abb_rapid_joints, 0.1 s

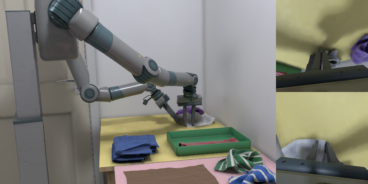R joints 48 -4 -44 39 38 -73 -47, 712 7 777, 5 18 -98, -97 26 0, 30. L joints 13 -7 -5 85 7 -63 -23, 676 78 786, 55 -26 -79, 44 90 0, 5. Torso joints 867. Base. Camera -43 -1545 1267, 29 94 -17, 95 -30 -5
T_ROB_R: MoveAbsJ [48.3,-3.9,-44.1,38.6,37.6,-72.8,-47.3], vmax, fine, tool0;
T_ROB_R: g_MoveTo 30.5;
T_ROB_L: MoveAbsJ [12.7,-7.5,-4.7,85.2,7.4,-63.3,-23.1], vmax, fine, tool0;
T_ROB_L: g_MoveTo 4.5;
Set_torso [866.8];
Set_base [0.0,0.0,0.0];

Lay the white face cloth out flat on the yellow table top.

T_ROB_R: MoveAbsJ [49.0,-4.5,-43.8,36.2,38.1,-72.0,-48.4], vmax, fine, tool0;
T_ROB_R: g_MoveTo 23.8;
T_ROB_L: g_MoveTo 6.6;
